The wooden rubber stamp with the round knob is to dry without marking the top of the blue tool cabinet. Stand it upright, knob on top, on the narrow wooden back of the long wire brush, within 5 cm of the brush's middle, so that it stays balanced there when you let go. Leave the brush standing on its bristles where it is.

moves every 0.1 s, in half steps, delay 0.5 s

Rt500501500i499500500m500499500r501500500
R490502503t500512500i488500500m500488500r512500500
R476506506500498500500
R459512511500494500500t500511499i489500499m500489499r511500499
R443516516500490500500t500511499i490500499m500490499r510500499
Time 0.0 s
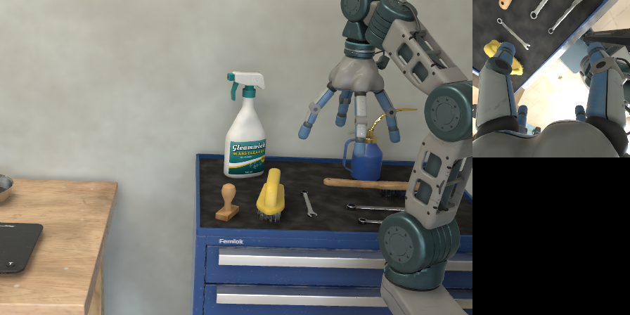C520 R564608587500600500506500400160t500407658i593500658m500593658r407500658e601578537

R433518519500488500500t500512500i489500500m500489500r511500500
R429518521500486500500t500512500i488500500m500488500r512500500
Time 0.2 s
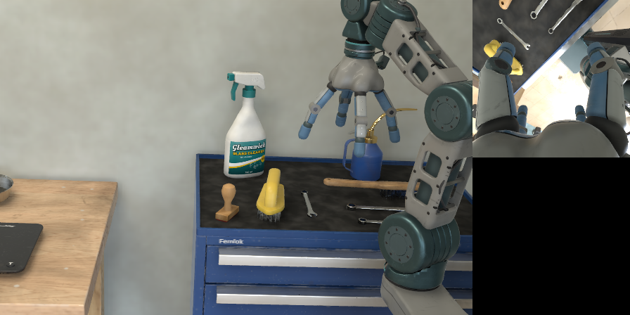C520 R563608587500600500506500400160t500411658i590500658m500590658r410500658e601578537

R431518521500486500500t500513500i488500500m500488500r512500500
R431518521500484502500t500512500i488500500m500488500r512500500
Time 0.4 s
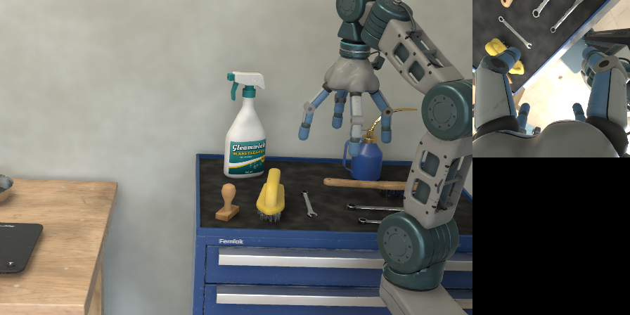C520 R559609588500600500508500400143t500419658i581500658m500581658r419500658e599578539

R431520519500484502500t500512500i488500500m500488500r512500500
R431520519500484500500t500512500i488500500m500488500r512500500
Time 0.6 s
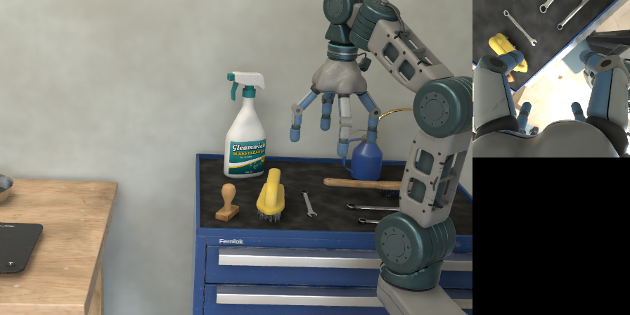C520 R552611590500600500513500401128t500427657i575500657m500575657r425500657e595578542

R431522519502484500500t500512500i488500500m500488500r512500500
R433522521502484502500t500505500i488500500m500488500r512500500
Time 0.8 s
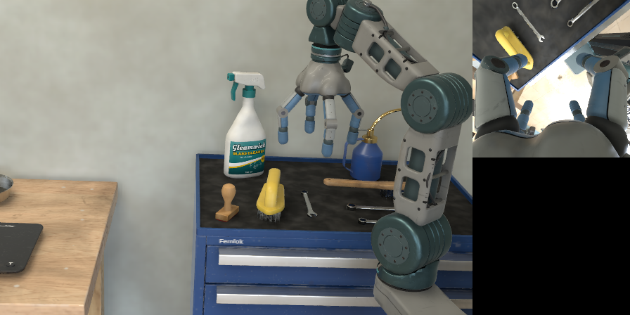C520 R545613593500600500518500402113t500435657i568500658m500568658r432500658e590577545

R433524519500484502500t500504500i495500500m500495500r505500500
R433526519500484500500i495500500m500495500r505500500
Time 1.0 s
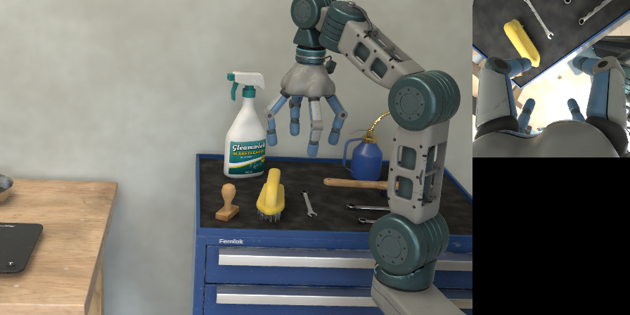C520 R537615595500600500524500403098t500443657i560500658m500560658r440500658e585578549

R433530519500486500500t500507499i491500498m500491498r509500498
R437532519500490502500t500501500i498500500m500497500r503500500
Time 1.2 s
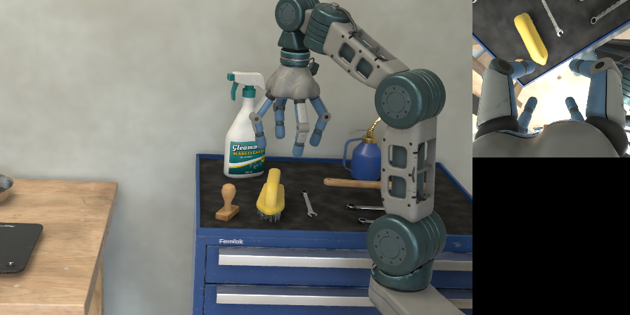C520 R530617597501600500529500404083t500451657i553500658m500553658r447500658e579578552

R441538518500494502500
R447544516502496500500i502500501
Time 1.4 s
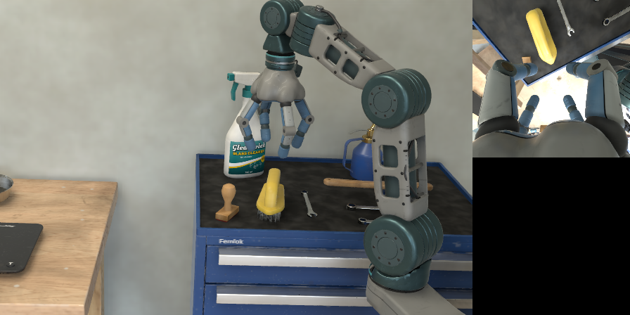C520 R523619599500600500535500406075t500453657i548500658m500548658r452500658e574580555

R461546511i501500500
R480540503m500501500r499500500
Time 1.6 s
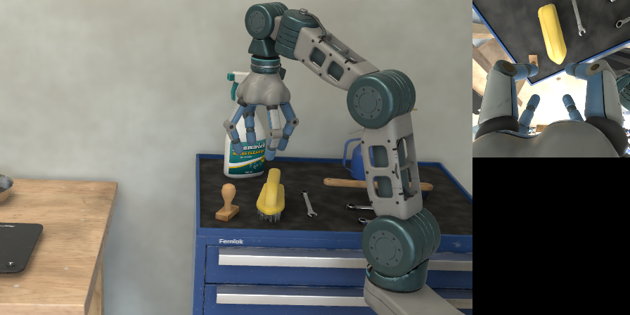C520 R516622601501600499540499408070t500456657i545500657m500545657r455500657e568581558

R496526500500500502500
R500512500
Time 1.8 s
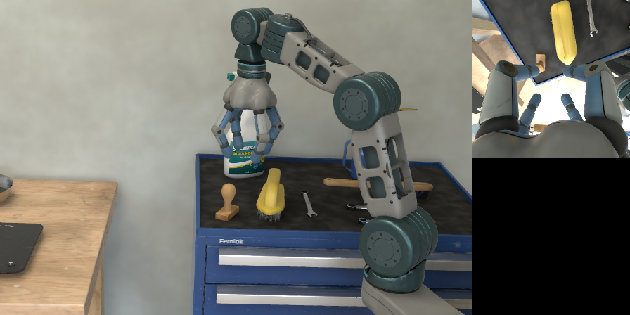C520 R510626603500600499542499409068t500456657i544500657m500543657r457500657e562583560

hold
hold
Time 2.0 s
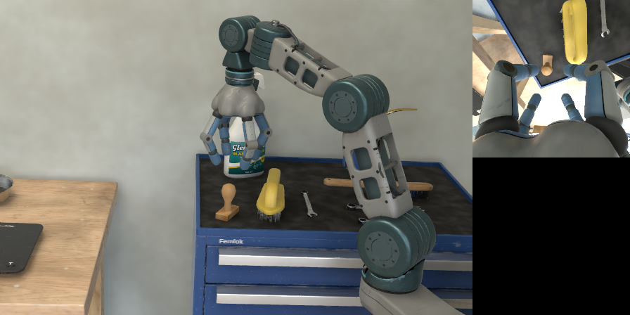C520 R505631604501600500543499410069t500455657i545500658m500544658r456500658e559585561

R502500500t500501500i499500500m500499500r501500500
R500514502t500512500i488500500m500488500r512500500
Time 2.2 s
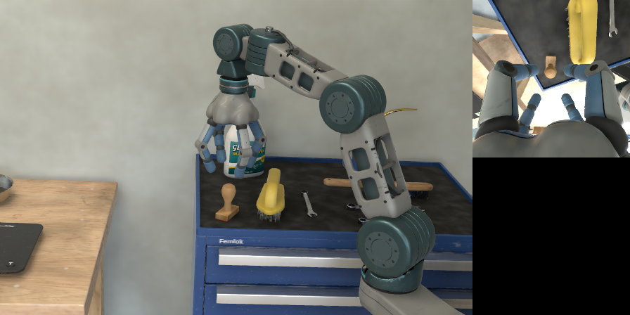C520 R504635604501600500543499410070t500455657i545500657m500544658r456500658e559585561

R500532504
R500550504t500512500i488500500m500487500r513500500e517504511
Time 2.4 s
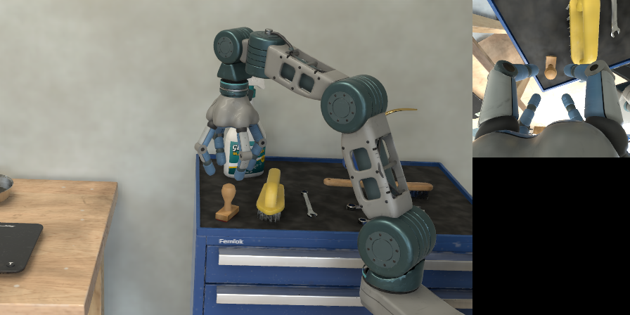C520 R504635604500600500543500410070t500455657i545500657m500545658r455500658e559585561

R500556502t500512500i488500500m500487500r513500500e521506515
R502548502t500503499i496500499m500495499r505500499e515504509
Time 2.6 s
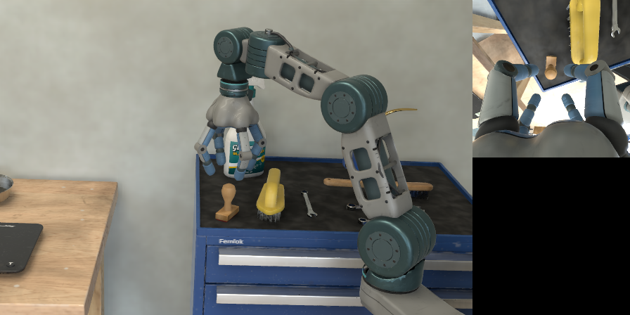C520 R504635604500600500543500410070t500455657i545500657m500545658r455500658e560585561

R500534498t500510496i484500494m500484494r516500494e508502501
R498516498t500503499i496500498m500496498r504500498
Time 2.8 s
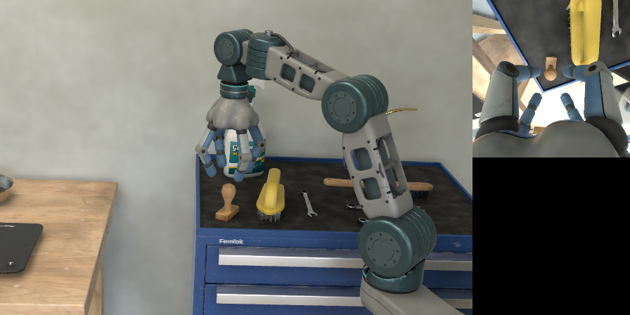C520 R504638605500600500543500410053t500465658i537500657m500536658r464500658e560585561

Rt500510497i486500495m500485494r515500494
R500502502t500517492i476500487m500475486r525500486
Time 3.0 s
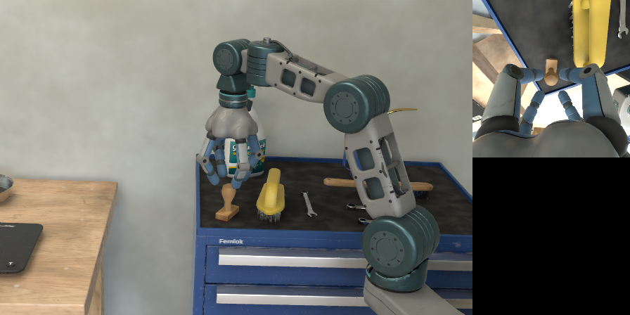C520 R504644605500600500543500410039t500471658i530500658m500530658r470500658e562586563

Rt500520489i470500482m500469481r531500481
Rm500470482r530500482
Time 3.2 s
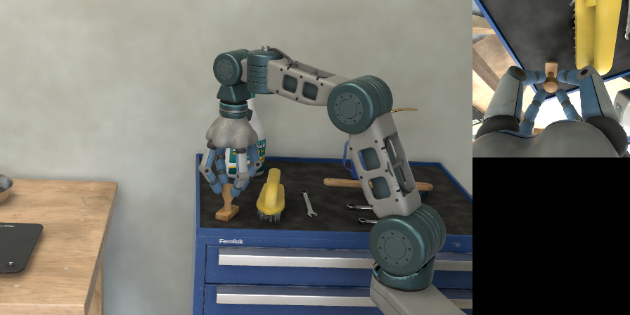C520 R504648605500600500543500410031t500474656i525500656m500524656r476500656e563586563

Ri471500483
hold
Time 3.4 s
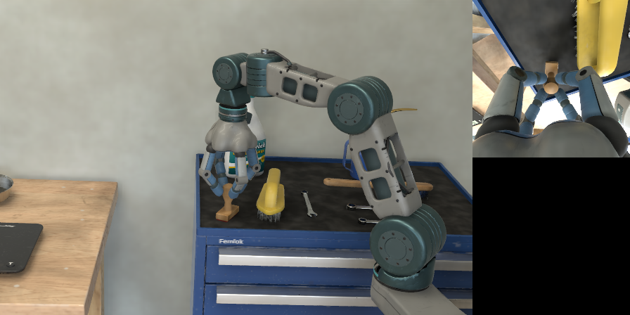C520 R504648605500600500543500410027t500477656i523500655m500522656r478500656e563586563

hold
R500488500
R500470502
R500442500
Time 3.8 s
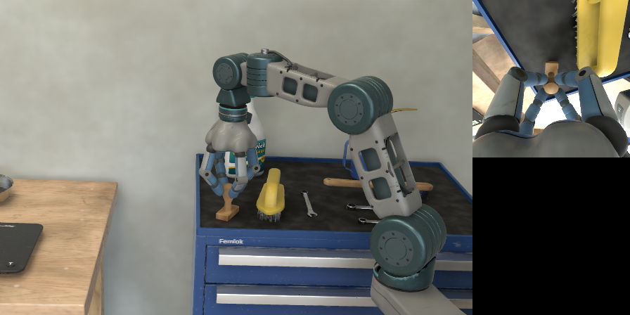C520 R504648605500600500543500410024t500478655i522500655m500521655r479500655e563586563

R502420502e492504505
R515408507500506500500e494506506
R535410515500512500500
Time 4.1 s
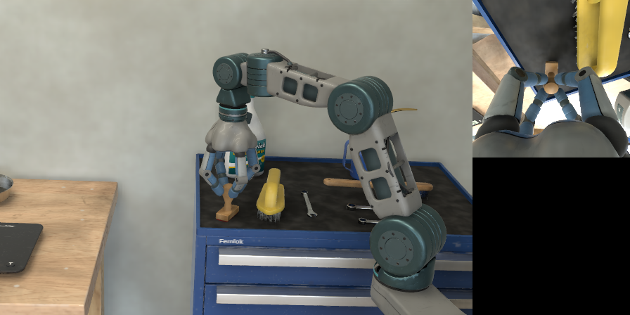C520 R504648605500600500543500410024t500478655i522500655m500521655r479500655e563586563

R558426524500520500500
R576446531500524500500
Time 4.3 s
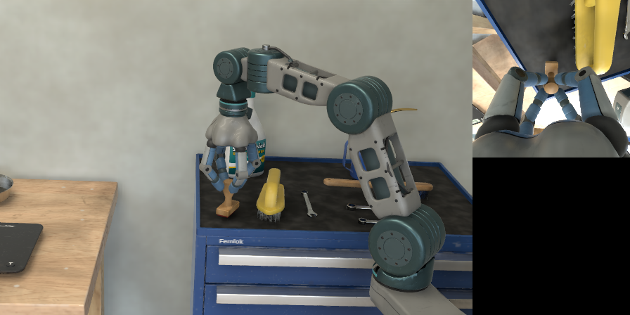C520 R504642605500600500543500410024t500478655i522500655m500521655r479500655e562586563

R593464539500530500500
R597478541500534498500
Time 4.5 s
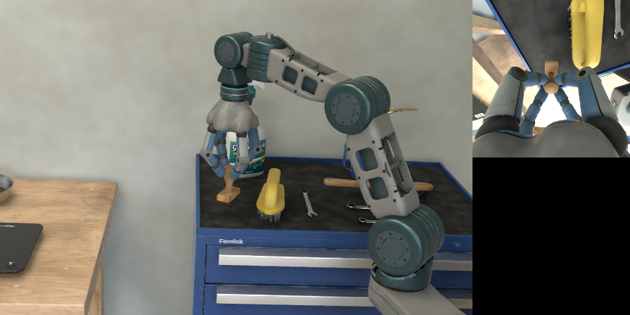C520 R505633606500600500542500409024t500478655i522500655m500521655r479500655e561586564

R595486539500536498500
R591488537500536500500
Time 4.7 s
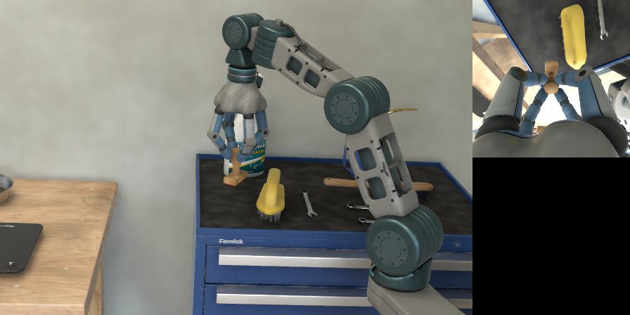C520 R511624608499600500536501407024t500478655i522500655m500521655r479500655e563586565

R589492536500536500500
R587496536500536500500
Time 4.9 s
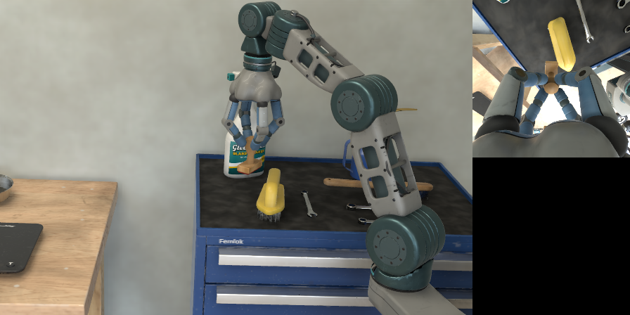C520 R520620612499600501526501403024t500478655i522500655m500521655r479500655e568584565

R585502536500536498500
R585504536500536498500
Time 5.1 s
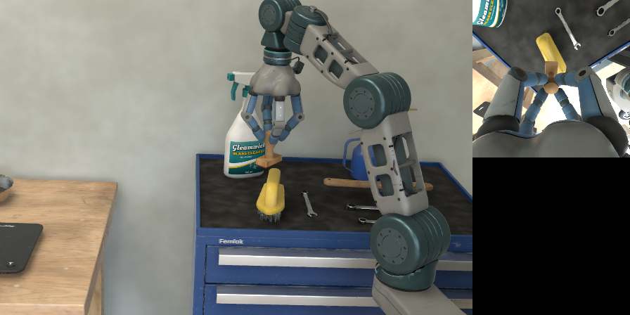C520 R530619616499600501513501401024t500478655i522500655m500521655r479500655e573583566

R587508536500536500500
R589510536500536500500
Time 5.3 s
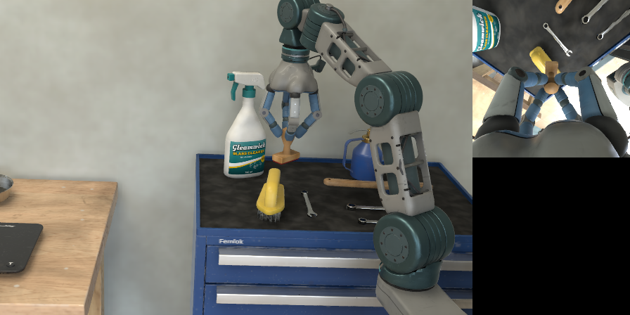C520 R540618620499600501500501400024t500478655i522500655m500521655r479500655e578582566

R593514537500536500500e545502515
R593516539500534500500
